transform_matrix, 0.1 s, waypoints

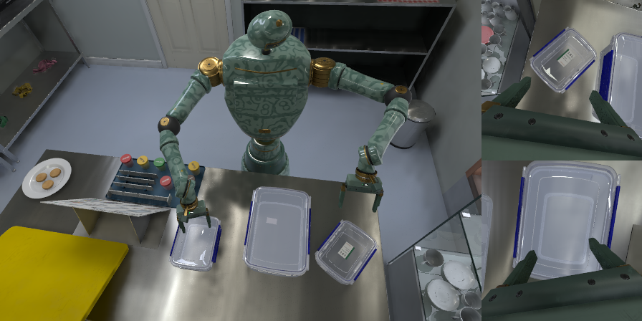R 647 -262 103, 36 9 -93, 29 -96 2, 97. L 577 363 230, 50 -4 -87, -9 -100 0, 110. Base. Camera 1062 34 1204, -57 -10 -82, -9 99 -7
right matrix: 0.889 0.285 0.357 0.647 0.271 -0.958 0.092 -0.262 0.369 0.015 -0.929 0.103; gripper: 0.097
left matrix: 0.862 -0.088 0.499 0.577 -0.076 -0.996 -0.044 0.363 0.501 0.000 -0.866 0.230; gripper: 0.110
base: 0.000 0.000 0.000

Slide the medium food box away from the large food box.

right matrix: 0.891 0.284 0.355 0.660 0.264 -0.959 0.106 -0.278 0.370 0.000 -0.929 0.095; gripper: 0.098
left matrix: 0.863 -0.086 0.497 0.579 -0.072 -0.996 -0.049 0.361 0.500 0.006 -0.866 0.229
base: 0.000 0.000 -0.001
